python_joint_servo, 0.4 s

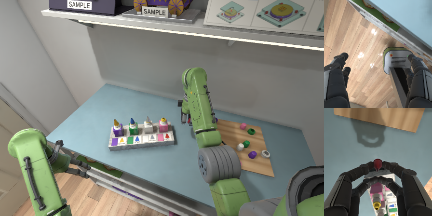R joints 2 2 85 30 111 158 -58, 548 -217 137, 0 0 -100, -98 22 0, 14, tips 19 -15 146, 18 15 146, -18 6 143, -18 -7 143. L joints 23 -36 88 66 73 -163 140, 395 334 74, 0 0 -100, 0 -100 0, 126, tips 18 74 147, 18 -74 147, -18 -74 147, -18 74 147. Torso joints 711. Base. Head -10 45. Camera 113 -14 690, 70 -12 -71, -17 -99 0
right.servo_j([0.039, 0.038, 1.475, 0.520, 1.945, 2.749, -1.016])
right.gripper.move(0.014)
right.move_thumb(0.019, -0.015, 0.146)
right.move_index(0.018, 0.015, 0.146)
right.move_middle(-0.018, 0.006, 0.143)
right.move_ring(-0.018, -0.007, 0.143)
left.servo_j([0.409, -0.630, 1.531, 1.158, 1.281, -2.846, 2.443])
left.gripper.move(0.126)
left.move_thumb(0.018, 0.074, 0.147)
left.move_index(0.018, -0.074, 0.147)
left.move_middle(-0.018, -0.074, 0.147)
left.move_ring(-0.018, 0.074, 0.147)
torso.move(0.711)
base.move(0.000, 0.000, 0.000)
head.move(-0.173, 0.784)

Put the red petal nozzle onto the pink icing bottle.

right.servo_j([-0.139, 0.252, 1.440, 0.338, 1.968, 2.723, -1.000])
right.gripper.move(0.000)
right.move_thumb(0.019, -0.005, 0.142)
right.move_index(0.018, 0.001, 0.141)
right.move_middle(-0.018, 0.002, 0.141)
right.move_ring(-0.018, -0.002, 0.141)
left.servo_j([0.410, -0.618, 1.497, 1.181, 1.293, -2.859, 2.454])
torso.move(0.715)
